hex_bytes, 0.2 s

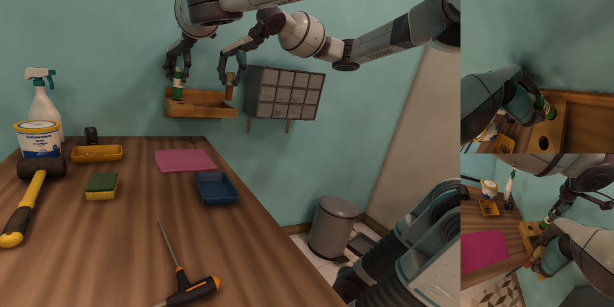R 7 64 957, -1 100 0, -91 0 42, 21, tips 21 36 153, 30 80 155, 6 74 155. L -220 83 1085, 0 100 0, 86 0 -51, 34, tips 22 -27 153, 30 -82 154, 6 -81 154. Base. Camera 356, 4 35 93, 99 -11 0

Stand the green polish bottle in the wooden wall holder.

800800800800800800F388008008008008008008008008007FB7FC845800800800D58800800800800800800800800800800800800
